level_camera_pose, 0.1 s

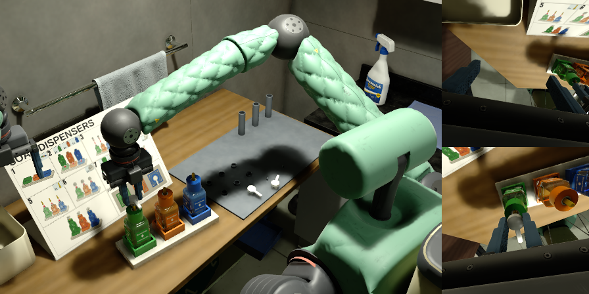R -224 764 831, -1 100 1, 80 0 60, 24. L -455 638 741, 0 100 0, 80 0 61, 110. Camera 1776, 0 59 81, 100 1 0
R444691458499600501580500560024 L386660435500600500580500561110

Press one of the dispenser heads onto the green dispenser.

R444694458500600501580500560000
